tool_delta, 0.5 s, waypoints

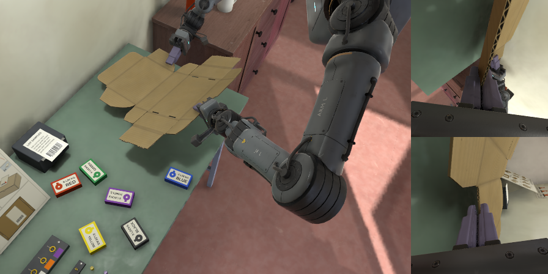R -33 956 1004, -40 32 -86, -15 -95 -29, 6. L 72 845 691, -36 59 72, -51 -77 37, 7. Base. Camera 1830, 9 82 57, 99 -11 0

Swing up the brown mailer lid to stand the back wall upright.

R486525493500483460494 L518462544509500495493 B500500500
